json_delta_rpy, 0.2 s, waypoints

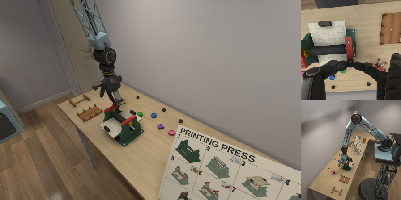R 596 79 144, 0 -1 -100, 27 96 0, 16, tips 0 -22 158, 30 118 163, 0 18 160, -30 119 161. Base. Camera 148 -519 640, 66 50 -56, 58 -81 -3

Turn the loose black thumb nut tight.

{"arm": {"position": {"x": 1.0, "y": -0.1, "z": 0.8}, "rotation": {"roll": 0.0, "pitch": 0.0, "yaw": -26.5}, "grip": 0.01, "thumb": {"thumb_x": 0.0, "thumb_y": 8.0, "thumb_z": -4.0}, "index": {"index_x": 0.0, "index_y": -8.0, "index_z": 6.0}, "middle": {"middle_x": 0.0, "middle_y": -12.0, "middle_z": -6.0}, "ring": {"ring_x": 0.0, "ring_y": -8.0, "ring_z": 6.0}}}
